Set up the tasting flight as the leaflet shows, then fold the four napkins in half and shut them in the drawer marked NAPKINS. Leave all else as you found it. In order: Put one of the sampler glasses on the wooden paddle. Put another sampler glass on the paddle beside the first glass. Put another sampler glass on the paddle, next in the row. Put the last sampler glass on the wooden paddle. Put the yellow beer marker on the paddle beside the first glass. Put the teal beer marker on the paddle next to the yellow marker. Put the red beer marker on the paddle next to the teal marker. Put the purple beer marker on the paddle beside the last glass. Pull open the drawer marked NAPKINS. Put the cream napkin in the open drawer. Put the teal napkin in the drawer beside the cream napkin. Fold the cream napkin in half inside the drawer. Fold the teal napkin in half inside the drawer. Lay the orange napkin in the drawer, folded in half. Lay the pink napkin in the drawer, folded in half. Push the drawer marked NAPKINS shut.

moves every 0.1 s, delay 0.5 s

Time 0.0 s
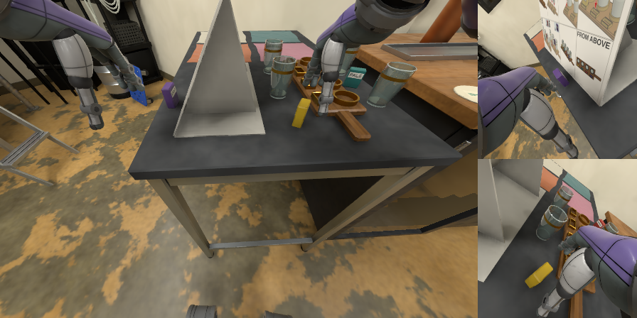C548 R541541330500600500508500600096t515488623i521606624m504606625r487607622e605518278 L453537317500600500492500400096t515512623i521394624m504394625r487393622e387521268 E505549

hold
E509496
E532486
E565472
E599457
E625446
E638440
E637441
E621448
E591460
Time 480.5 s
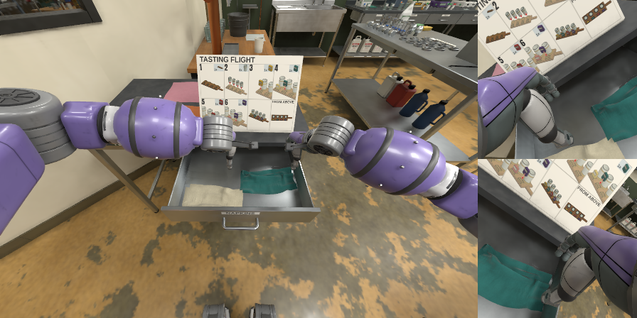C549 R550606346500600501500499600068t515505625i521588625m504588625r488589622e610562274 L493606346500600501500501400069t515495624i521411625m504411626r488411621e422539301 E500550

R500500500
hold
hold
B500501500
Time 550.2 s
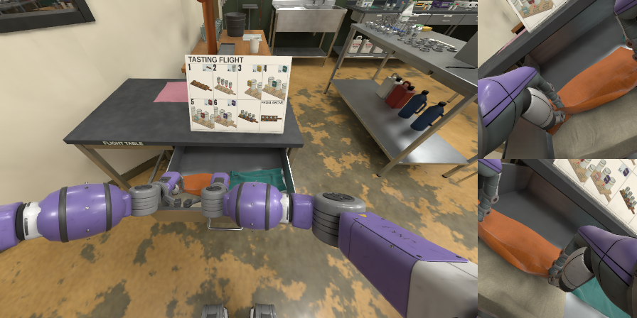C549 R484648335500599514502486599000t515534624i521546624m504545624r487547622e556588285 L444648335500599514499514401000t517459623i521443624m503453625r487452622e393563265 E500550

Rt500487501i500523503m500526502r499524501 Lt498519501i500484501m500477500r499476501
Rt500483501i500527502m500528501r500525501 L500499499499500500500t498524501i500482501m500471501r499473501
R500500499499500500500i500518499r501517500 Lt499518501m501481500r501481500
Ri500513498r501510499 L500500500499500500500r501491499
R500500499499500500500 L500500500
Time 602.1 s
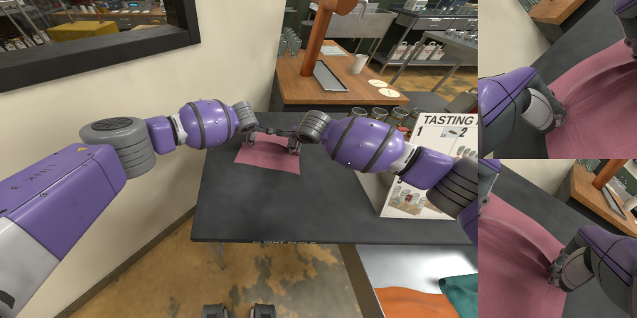C549 R555618365500600501523499597000t515533624i521547624m504545624r487547621e601560285 L516618374500600501477501403000t515465623i521456624m504453624r487453621e451555305 E500550

R500491500 L500490500
R500493500 L500493500i499500499m500499500r500496500
hold
L500499500
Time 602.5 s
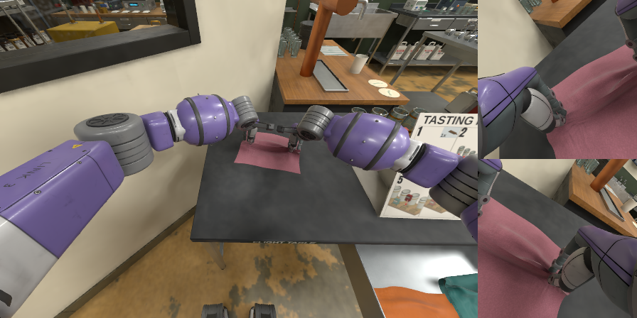C549 R555614365500600501523499597000t515533624i521547624m504545624r487547621e602558285 L516614375500600501477501403000t514464623i521455624m504453623r487453621e450552306 E500550

Lt501497499i500498500m500499501
Lt501499500i501497501m500498501
Lt501500500i501495502m500498501
Lt501506501i501487503m500490502r499492502
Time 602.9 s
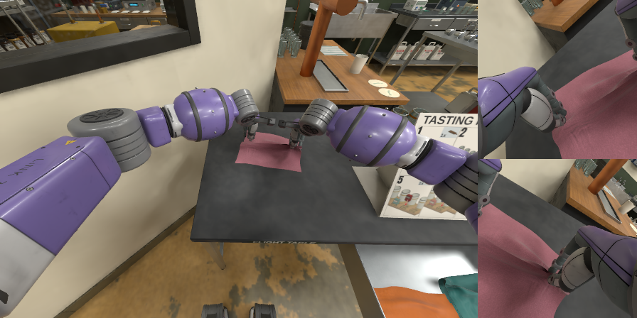C549 R555610365500600501523499597000t515533624i521547624m504545624r487547621e602557286 L516610375500600501477501403000t514464623i521455624m504453623r487451621e449551306 E500550

Lt501517502i502473504m500477503r500480502
Lt500525501i500469501m500468501r499470500
Lt500521500i500472499m500477499r501477499
Li499482497m500485498
Li500490498m500493499r501493499
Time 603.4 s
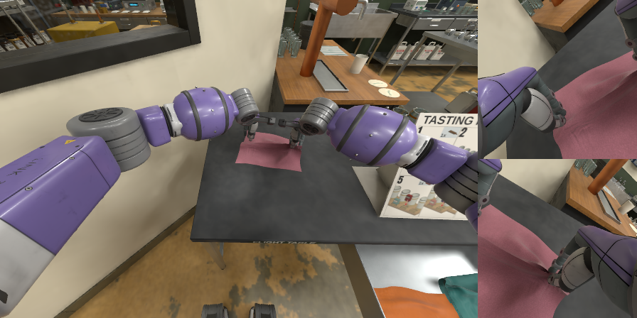C549 R555610365500600501523499597000t515533624i521547624m504545624r487547621e602557286 L516610375500600501477501403000t514466624i521453625m504451625r487449621e449551306 E500550

hold
hold
hold
hold
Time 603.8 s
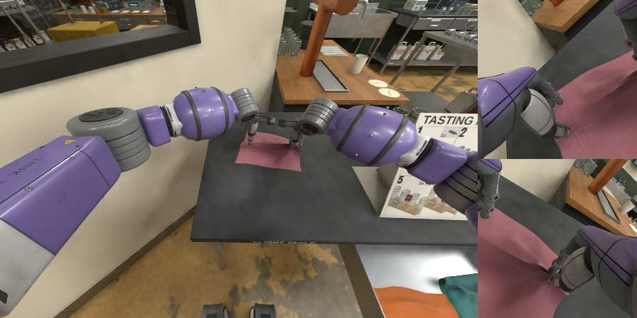C549 R555610365500600501523499597000t515533624i521547624m504545624r487547621e602557286 L516610375500600501477501403049t515487625i521425628m504422626r487422622e449551306 E500550

hold
hold
hold
L500502500
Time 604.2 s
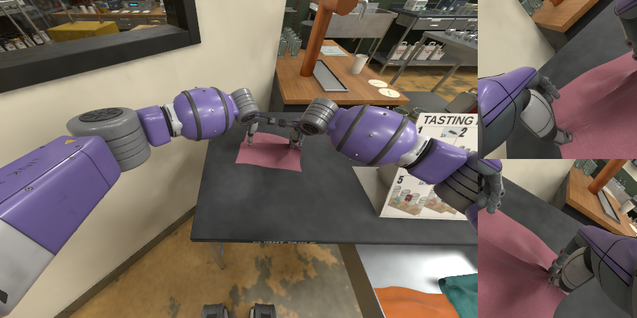C549 R555610365500600501523499597000t515534624i521547624m504545624r487547621e602557286 L516610375500600501477501403062t515492624i521415626m504415625r488415621e449551306 E500550

L499505499
L499509499
L499511499
L500512499
L500510499e501502500
L500510499
L500508500
L500507500
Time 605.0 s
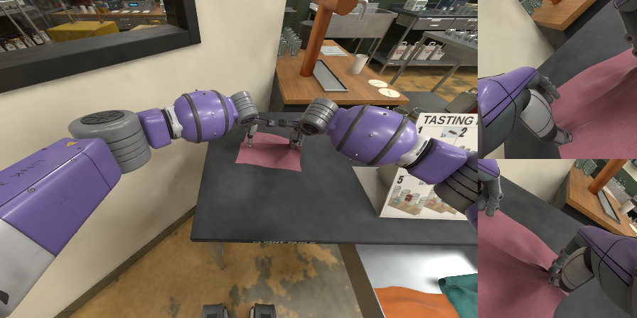C549 R555610365500600501523499597000t515534624i521547624m504545624r487547621e602557286 L516613374500600501477501403062t515492624i521415626m504415625r488415621e449553306 E500550

L500506500
L500505500
L500504500
hold
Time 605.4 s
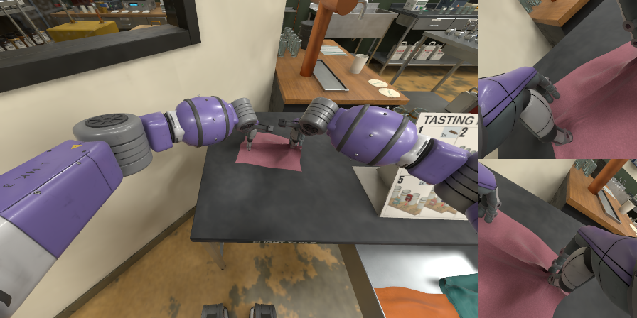C549 R555610365500600501523499597000t515534624i521547624m504545624r487547621e602557286 L516617374500600501477501403062t515492624i521415626m504415625r488415621e450554305 E500550

L500502500
hold
hold
Lt500495500i500502500m500503500r500503500
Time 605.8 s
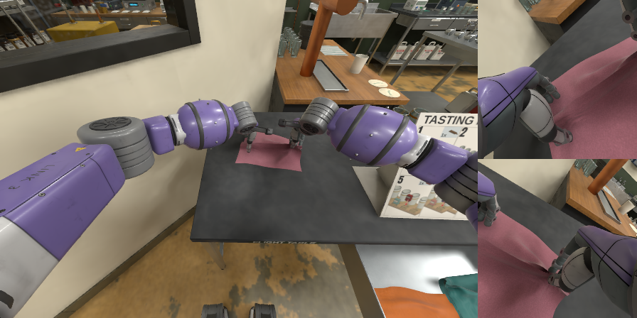C549 R555610365500600501523499597000t515534624i521547624m504545624r487547621e602557286 L516619374500600501477501403062t515492624i521415626m504415625r488415621e451555305 E500550

Lt500493500i500504500m500505500r500505500
Li500504500r500505500
Li500505500m500505500r500505500
Lt500496500i500505500m500505500r500505500
Lt500496500i500505500m500505500r500505500
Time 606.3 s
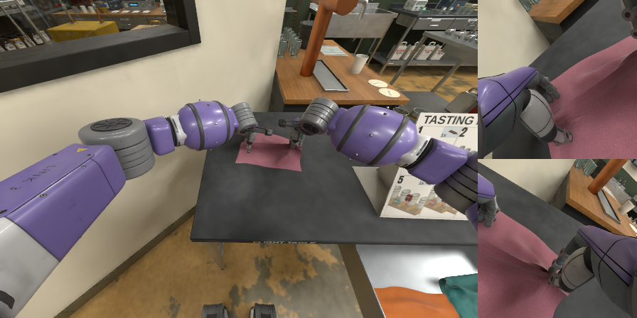C549 R555610365500600501523499597000t515534624i521547624m504545624r487547621e602557286 L516619374500600501477501403062t515492624i521415626m504415625r488415621e451555305 E500550

Lt500496500i500505500m500505500r500505500
Lt500495500i500506500m500505500r500505500
Li500506500m500505500r500505500
Lt500495500i500506500m500505500r500505500
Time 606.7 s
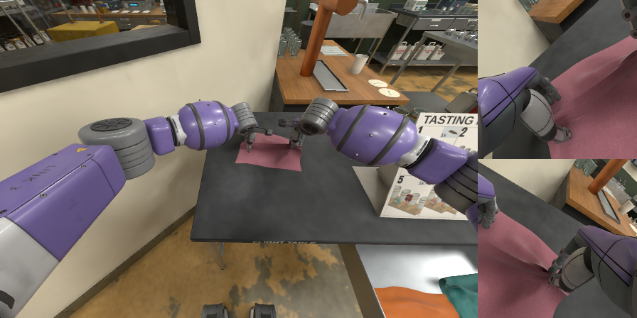C549 R555610365500600501523499597000t515534624i521547624m504545624r487547621e602557286 L516619374500600501477501403052t515488625i521420626m504420625r488421621e451555305 E500550

Lt500495500i500506500m500505500r500505500
Lt500494500i500506500m500505500r500505500
Lt500493500i500506500m500505500r500505500
Lt501493500i500507500m500505500r500505500
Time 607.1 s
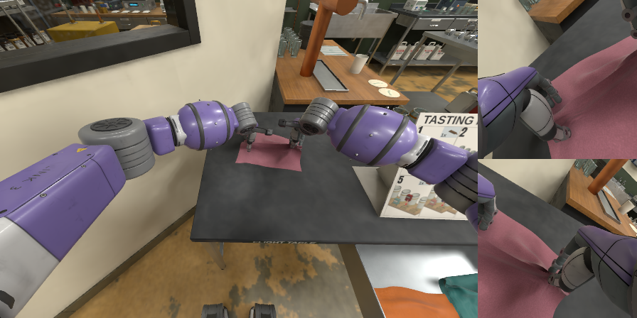C549 R555610365500600501523499597000t515534624i521547624m504545624r487547621e602557286 L516619374500600501477501403042t515485625i521428626m504428625r488428621e451555305 E500550

Lt501492499i500507499m500505500r500505500
Lt501492499i500507499m500505500r500505500
Lt500492500i500506500m500505500r500505500
Lt500494500m500505500r500505500
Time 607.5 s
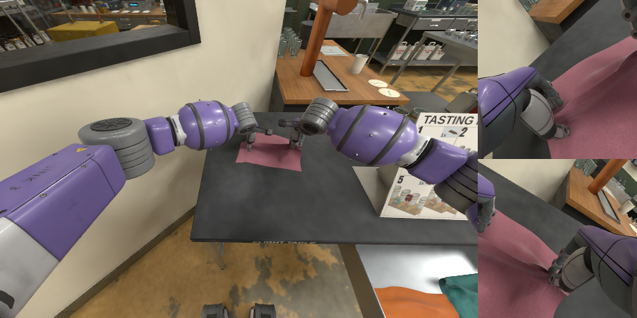C549 R555610365500600501523499597000t515534624i521547624m504545624r487547621e602557286 L516619374500600501477501403033t514482625i521434626m504434625r488434621e451555305 E500550

Lt500493500i500505500m500505500r500505500
Lt500491499i500506500m500505500r500505500
Lt500491499i500506499m500505500r500505500
Lt500491499i500506499m500505500r500505500
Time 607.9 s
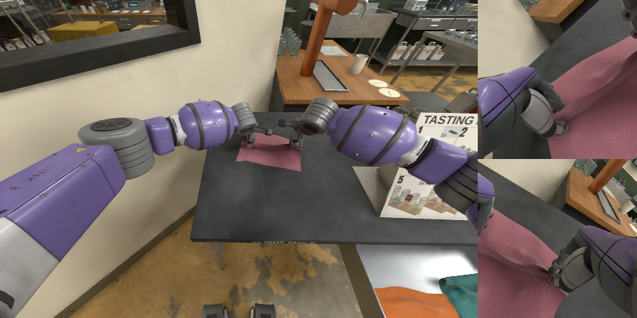C549 R555610365500600501523499597000t515534624i521547624m504545624r487547621e602557286 L516619374500600501477501403021t515477624i521442625m504439625r488439621e451555305 E500550

Lt500493500i500505499m500505500r500505500
Lt500493500m500505500r500505500
Lt500492499m500505499
Lt500490499m500503500
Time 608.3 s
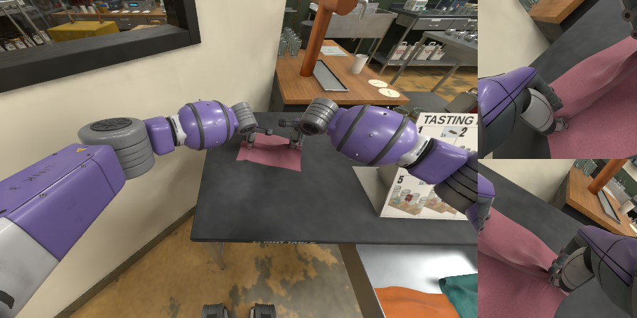C549 R555610365500600501523499597000t515534624i521547624m504545624r487547621e602557286 L516619374500600501477501403008t515470625i521448626m504446625r488446622e451555305 E500550

Lt500493498i499500500m500501499
Lt501489497i499503499m500502499
Lt501484495i499507497m501504498
Lt502484495
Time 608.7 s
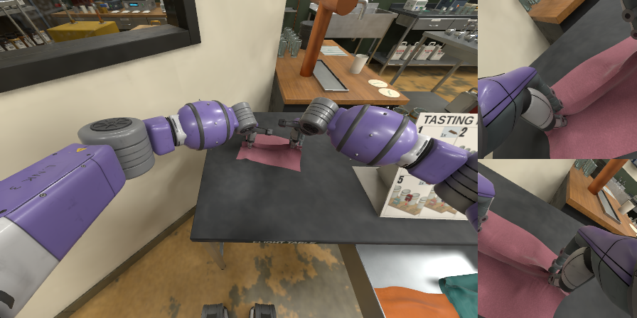C549 R555610365500600501523499597000t515534624i521547624m504545624r487547621e602557286 L516619374500600501477501403001t515468626i521452625m504451626r488452622e451555305 E500550

hold
hold
hold
hold
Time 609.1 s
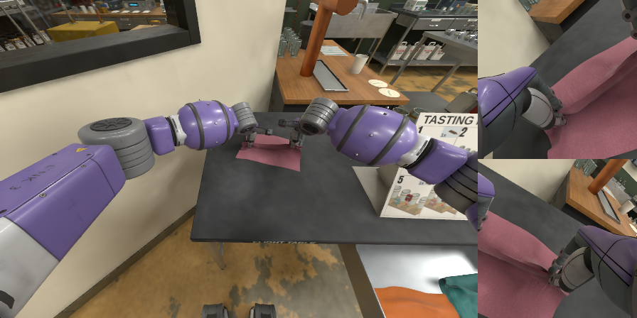C549 R555610365500600501523499597000t515534624i521547624m504545624r487547621e602557286 L516619374500600501477501403000t515465625i521450625m504452625r488453622e451555305 E500550

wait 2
L501498500
L501495500
L501492500
L500490500
L500488500
L500487500
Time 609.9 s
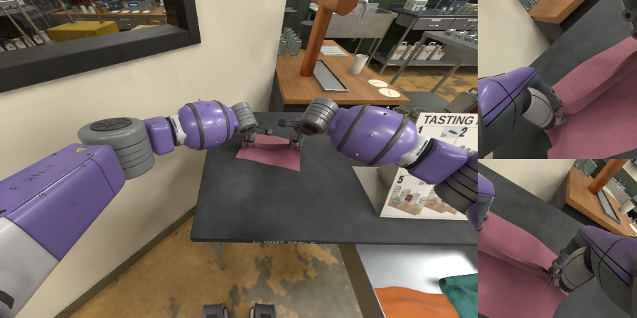C549 R555610365500600501523499597000t515534624i521547624m504545624r487547621e602557286 L516619374500600501477501403000t515465625i522450625m505452625r488453622e451555305 E500550

R500500500 L500485500
R500499500 L500484500
R500494500 L499483501
R500488500 L500484500
